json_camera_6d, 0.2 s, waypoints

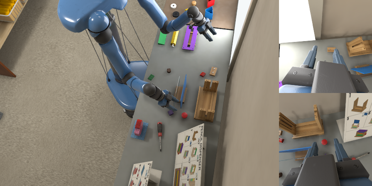R 226 76 1670, 75 43 50, -24 88 -41, 50. L 491 -381 1787, 67 60 43, -51 80 -32, 50. Base. Camera 1779, -13 -44 -89
{"right": {"position": [0.226, 0.076, 1.670], "rotation": [0.620, -0.187, -0.762, -0.236, 0.882, -0.408], "gripper": 0.050}, "left": {"position": [0.491, -0.381, 1.787], "rotation": [0.540, 0.001, -0.842, -0.506, 0.800, -0.324], "gripper": 0.050}, "base": [0.000, 0.000, 0.000]}

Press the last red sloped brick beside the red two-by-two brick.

{"right": {"position": [0.253, 0.038, 1.691], "rotation": [0.605, -0.159, -0.780, -0.286, 0.871, -0.399], "gripper": 0.050}, "left": {"position": [0.491, -0.382, 1.787], "rotation": [0.540, 0.000, -0.842, -0.506, 0.799, -0.324], "gripper": 0.050}, "base": [0.000, 0.000, 0.000]}
